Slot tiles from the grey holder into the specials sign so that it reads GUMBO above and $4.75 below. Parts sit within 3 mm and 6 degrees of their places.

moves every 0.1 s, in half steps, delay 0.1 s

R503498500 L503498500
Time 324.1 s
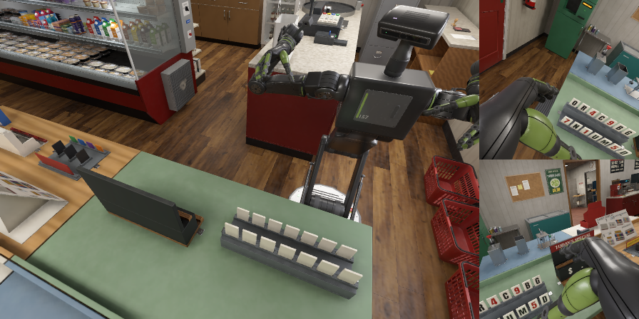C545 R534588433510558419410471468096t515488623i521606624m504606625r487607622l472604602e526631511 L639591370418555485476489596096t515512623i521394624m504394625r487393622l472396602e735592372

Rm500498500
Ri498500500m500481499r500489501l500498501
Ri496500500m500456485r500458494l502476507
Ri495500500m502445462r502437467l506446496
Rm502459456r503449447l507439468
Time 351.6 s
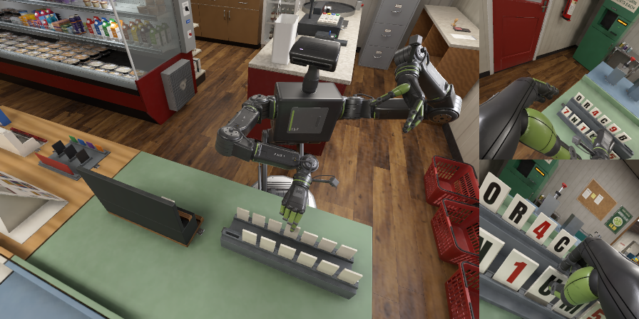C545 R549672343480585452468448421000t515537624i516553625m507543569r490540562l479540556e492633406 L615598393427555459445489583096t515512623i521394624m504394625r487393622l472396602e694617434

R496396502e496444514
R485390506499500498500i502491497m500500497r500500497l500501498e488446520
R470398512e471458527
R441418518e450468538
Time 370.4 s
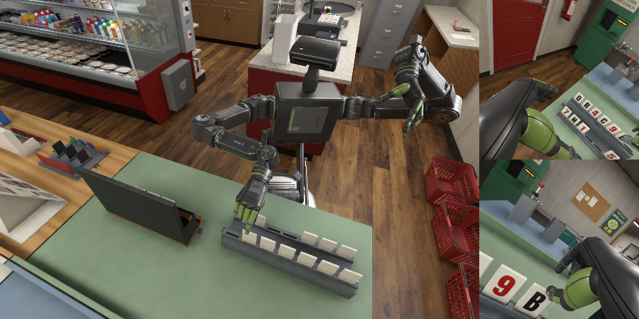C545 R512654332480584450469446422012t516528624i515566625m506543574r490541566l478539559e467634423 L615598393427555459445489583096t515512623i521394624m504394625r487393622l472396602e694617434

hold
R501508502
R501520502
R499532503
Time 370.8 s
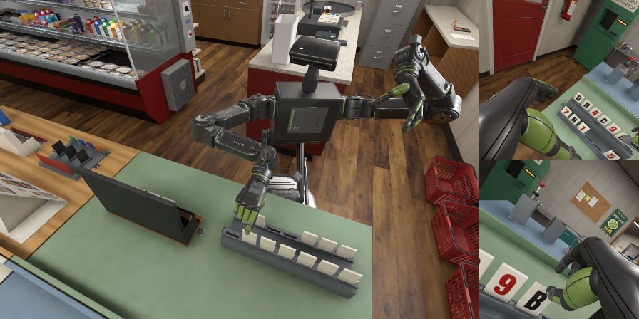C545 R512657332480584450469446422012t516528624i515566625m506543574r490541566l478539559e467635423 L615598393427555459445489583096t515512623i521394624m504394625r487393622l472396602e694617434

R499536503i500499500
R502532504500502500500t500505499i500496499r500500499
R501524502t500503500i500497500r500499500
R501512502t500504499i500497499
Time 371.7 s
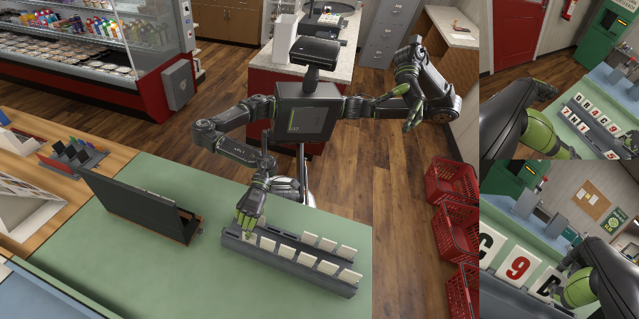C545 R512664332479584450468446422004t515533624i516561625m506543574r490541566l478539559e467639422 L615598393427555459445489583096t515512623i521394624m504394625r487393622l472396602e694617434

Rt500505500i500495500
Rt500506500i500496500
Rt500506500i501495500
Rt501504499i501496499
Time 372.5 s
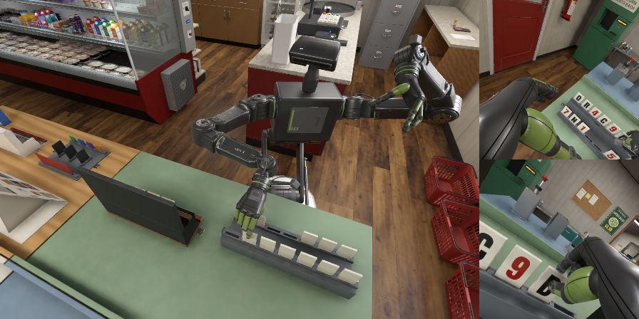C545 R512664332479584450468446422000t515537625i517555625m506543572r490541564l479539557e467639422 L615598393427555459445489583096t515512623i521394624m504394625r487393622l472396602e694617434

R500472500m500500497r500500497
R501444502m500500497l500500498e503476501
R501418502m500500497r500500497l500500498e504462503
R499406503e503458505
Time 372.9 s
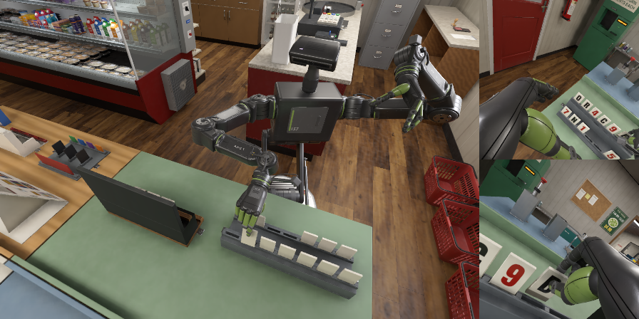C545 R512657332479584450468446422000t515538624i516554625m507544568r490540561l479539555e468634423 L615598393427555459445489583096t515512623i521394624m504394625r487393622l472396602e694617434

R489416508t502511496m500500497r500501497l500501498
R473436517
R445458532m500500497l500501498
R422476544t502510497m500501498r499501498
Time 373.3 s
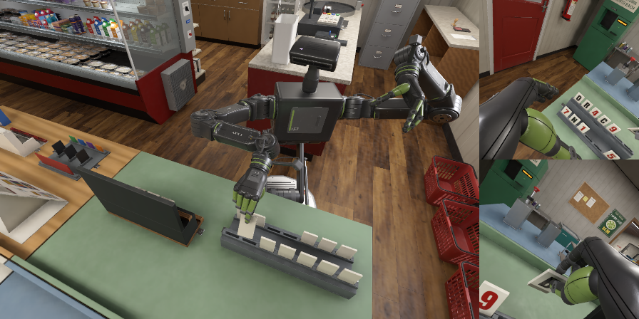C545 R508640334479584450469446422000t515539624i516555625m507544565r490541558l479540552e465629427 L615598393427555459445489583096t515512623i521394624m504394625r487393622l472396602e694617434

R407490550499502498500
R405498551e447518579
R405502551498502501500m500500499r500502499l500501499e453516582
R408504552
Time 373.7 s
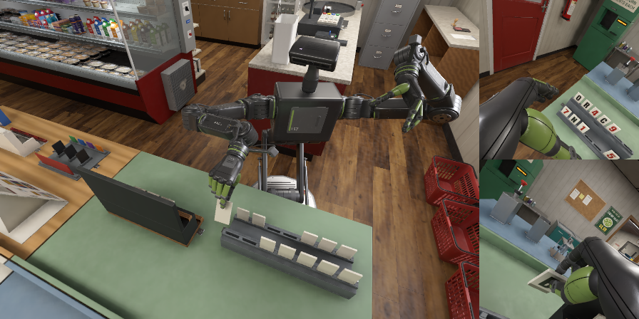C545 R488639344479584450467446423000t515538624i516555625m507545563r490542556l478541551e453633445 L615597393427555459445489583096t515512623i521394624m504394625r487393622l472396602e694617434

R408506552501502502500
R408504552
R408504552500502500500
R408504552
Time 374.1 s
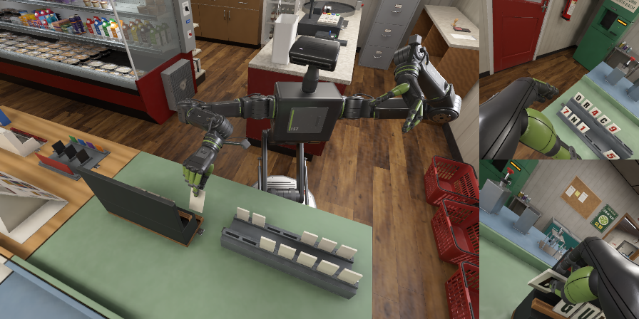C545 R467640355478584450467445423000t515538624i516555625m507545563r490543555l478542550e446639463 L615598393427555459445489583096t515512623i521394624m504394625r487393622l472396602e694617434

R408504552500502500500
R407504550
R407504546506502499500
R405500542512502496500
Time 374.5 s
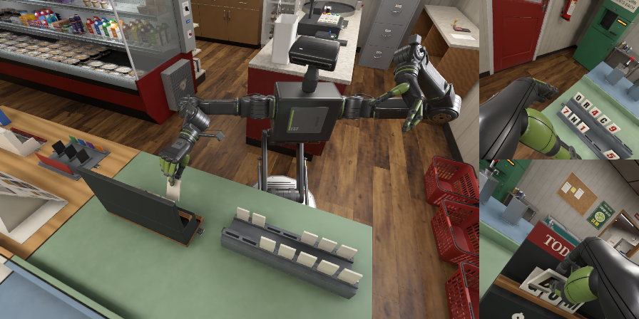C545 R446642366477584451466446423000t515538624i516555625m507545563r490543555l478542550e444644478 L615597393427555459445489583096t515512623i521394624m504394625r487393622l472396602e694617434

R404498536519502492500
R404498529527502490500
R415498519532502487500
R425500509532500487500
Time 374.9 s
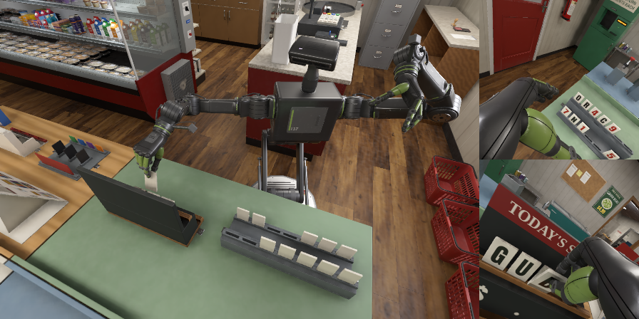C545 R424643373483592466462462416000t515538624i516555625m507545563r490543555l478542550e444643477 L615597394427555459445489583096t515512623i521394624m504394625r487393622l472396602e694617434

R437504493527500490500
R446508479520500494500
R461512469513500495500e512474446
R478512467510502497500
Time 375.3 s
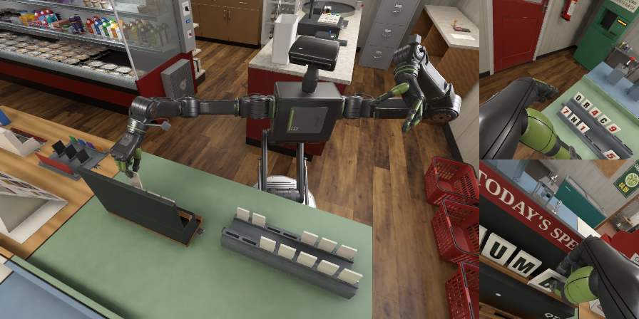C545 R411645371490598483460480410000t515538624i516555625m507545563r490543555l478542550e446638463 L615597393427555459445489583096t515512623i521394624m504394625r487393622l472396602e694617434

R491502480504502500500
R501500493
hold
hold
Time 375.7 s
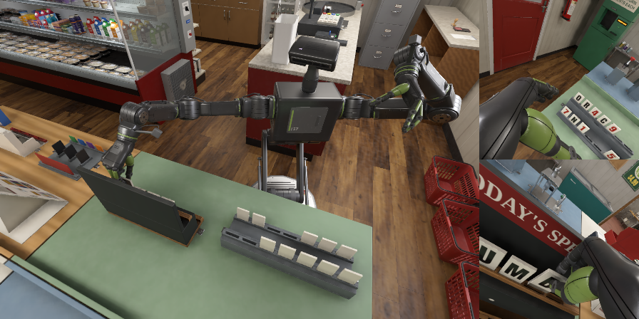C545 R409646367491599486459484410000t515538624i516555625m507545563r490543555l478542550e447636460 L615598393427555459445489583096t515512623i521394624m504394625r487393622l472396602e694617434

hold
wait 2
R504496500
Rt503511496
hold
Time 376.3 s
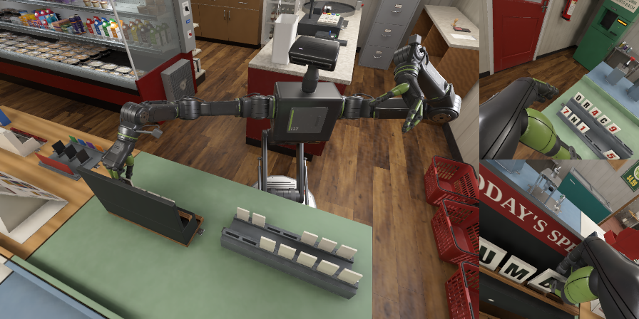C545 R409646367491599486459484410000t515538624i516555625m507545563r490543555l478542550e447636460 L615597393427555459445489583096t515512623i521394624m504394625r487393622l472396602e694617434

hold
R504498503
R506500503502502499500
R506502503502504499500
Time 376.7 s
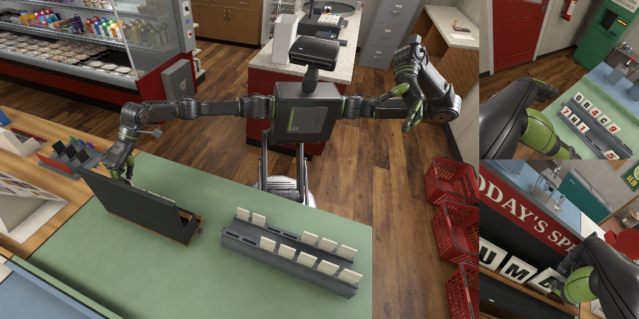C545 R410646367491599486459484410000t516539624i516555625m507545563r490543555l478542550e447636460 L615597393427555459445489583096t515512623i521394624m504394625r487393622l472396602e694617434

R505504502
R500508500
R497508499
R496506500
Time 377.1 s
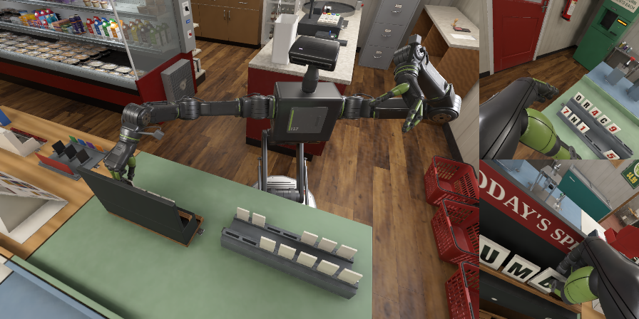C545 R410648367491599487458485411000t516539624i516555625m507545563r490543555l478542550e447637460 L615597393427555459445489583096t515512623i521394624m504394625r487393622l472396602e694617434

R497506499502500499500
R500508500495500503500
R503508501483500507500
R503508505480500509500
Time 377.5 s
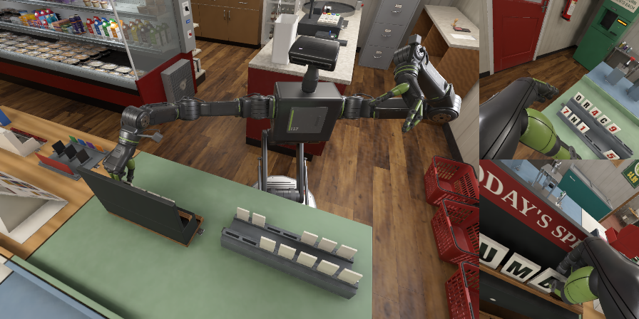C545 R409650367490598484458481411000t516539624i516555625m507545563r490543555l478542550e446639464 L615598393427555459445489583096t515512623i521394624m504394625r487393622l472396602e694617434

R505508504487500505500
R503506501
R502504499498500501500
Rt502509497
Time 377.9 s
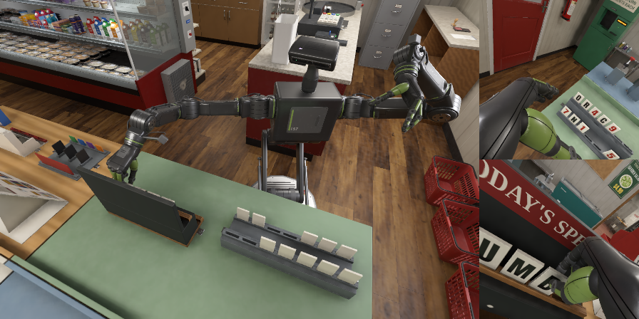C545 R409652367487596476459473413000t516539624i516556625m507545563r490543555l478542550e445641468 L615597394427555459445489583096t515512623i521394624m504394625r487393622l472396602e694617434

R502498499
R500498500
hold
hold
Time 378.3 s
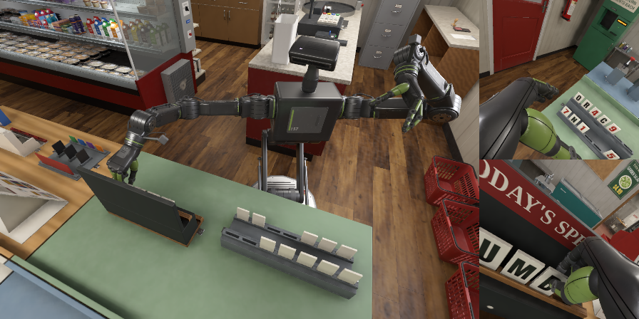C545 R409652367487596476459473413000t516539624i516556625m507545563r490543555l478542550e445641468 L615597393427555459445489583096t515512623i521394624m504394625r487393622l472396602e694617434

hold
hold
R502498504495500503500t501507498i501493498
R503498505489500506500t500502499i500497499
R504498507485500506500t500499500i500501500
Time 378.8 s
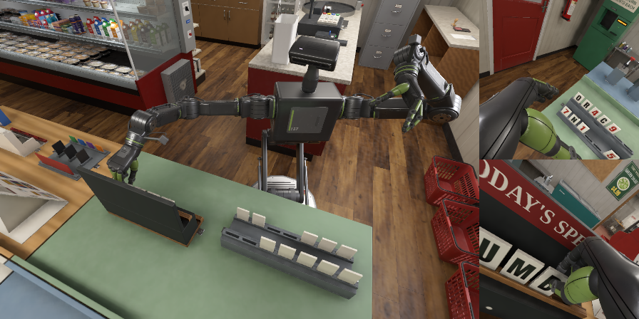C545 R409652367485595472459469414000t515539624i516556625m507545563r490543555l478542550e445642470 L615597393427555459445489583096t515512623i521394624m504394625r487393622l472396602e694617434

R503496505481498508500t500497500i499503500
R504494503481498508500t500495500i499505500
R504488503485500506500t500490500i499509499m500499505r500498504l500499503
R505468504i499507500m500499504
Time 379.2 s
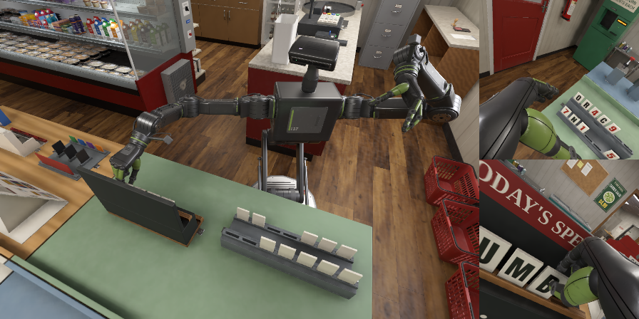C545 R409651367481590460461456419005t515533624i515562625m507544564r490543556l478541551e444644477 L615597393427555459445489583096t515512623i521394624m504394625r487393622l472396602e694617434

R510448506m500499508r500498507l501498506
R523444501t500498501r500499504l500499503
R539452493m499501504
R566466478498500501500m499500502r500500502l500500502
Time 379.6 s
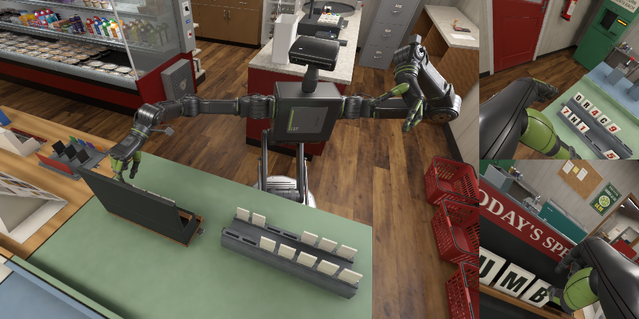C545 R414641367481589460461455419012t515527624i515566625m507543571r490541562l478540556e445643474 L615597393427555459445489583096t515512623i521394624m504394625r487393622l472396602e694617435

R588482469496498502500m500500502
R600494462m500500502r500500502
R602500461498498501500m500500502r500500502l501500502
R602504461
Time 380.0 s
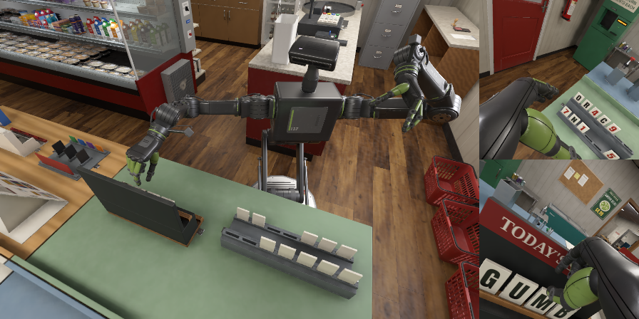C545 R434639360480588458463453420012t515528625i515566625m506543573r490541565l478540558e445641469 L615597393427555459445489583096t515512623i521394624m504394625r487393622l472396602e694617434

R602506461498500501500
R602506461496500502500
R602506461e512484450
R601506464498498501500e514482447
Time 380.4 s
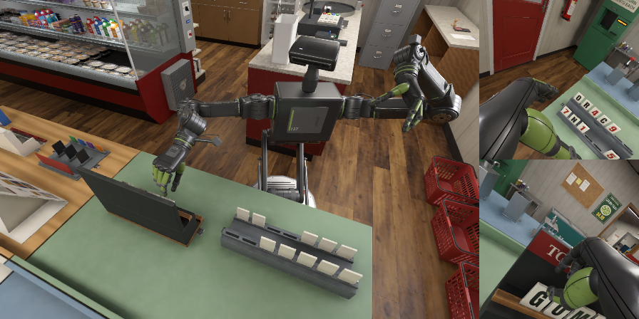C545 R456641352479587456463451421012t515528625i515566625m506543574r490541566l479540559e447639459 L615597393427555459445489583096t515512623i521394624m504394625r487393622l472396602e694617434

R601504464e520482439
R602506461498498501500
R602504461
R600506462498498501500
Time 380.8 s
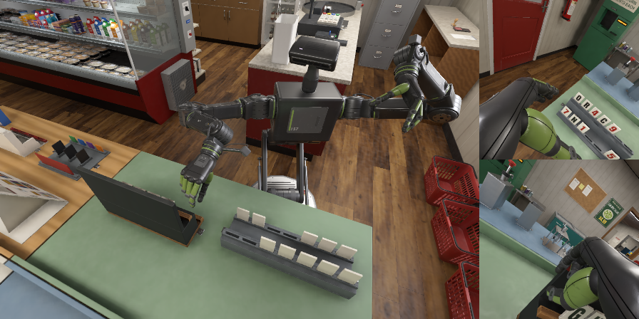C545 R478642343479587455465450421012t515528625i515566625m506543574r490541566l479540559e452636445 L615597393427555459445489583096t515512623i521394624m504394625r487393622l472396602e694617434

R598504463
R600504462496500502500e546482430
R601506464
R601504464498498501500
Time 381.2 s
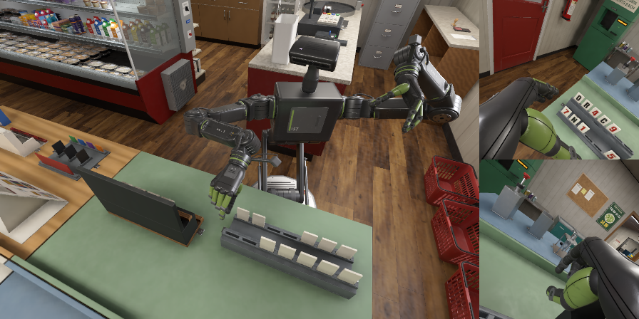C545 R500644335478586453465448422012t515528625i515566625m506543574r490541566l479540559e463632429 L615598393427555459445489583096t515512623i521394624m504394625r487393622l472396602e694617434

R599506465497498499500
R599506465e567490439
R598506463496498502500
R598504463
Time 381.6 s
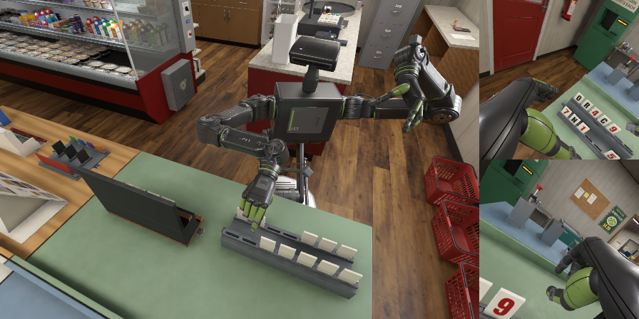C545 R522646326479585451467447422012t515528625i515566625m506543574r490541566l479540559e478631415 L615598393427555459445489583096t515512623i521394624m504394625r487393622l472396602e694617434

R598506463
R599504465496498502500e587494455
R599506465e592498460
R596504464e597500466
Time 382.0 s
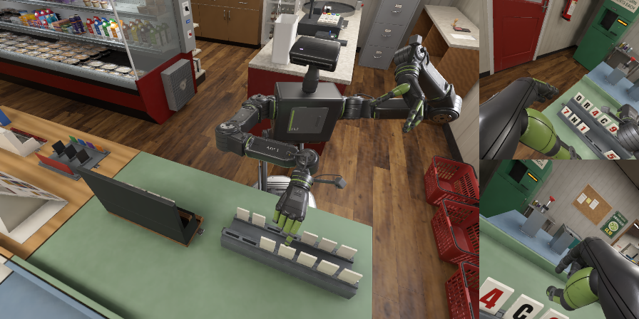C545 R544647318478584450468445423012t515528625i515566625m506543574r490541566l479540559e497630404 L615598393427555459445489583096t515512623i521394624m504394625r487393622l472396602e694617434

R596506464497500499500e601502473
R596506464496498500500e604508478
R596508464494498501500e611508486
R595512465
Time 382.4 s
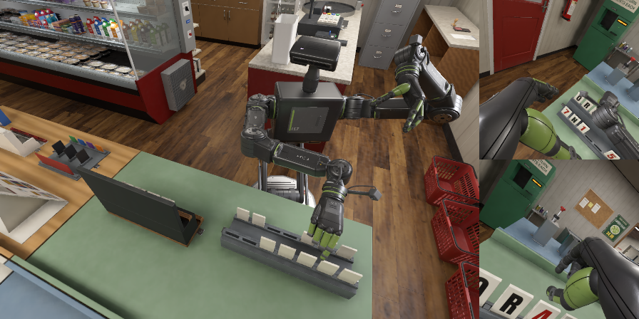C545 R566649310478583448469444424012t515528625i515566625m506543574r490541566l479540559e521631400 L615598393427555459445489583096t515512623i521394624m504394625r487393622l472396602e694617435

R589514468
R566518476498498501500
R542520484
R516510491
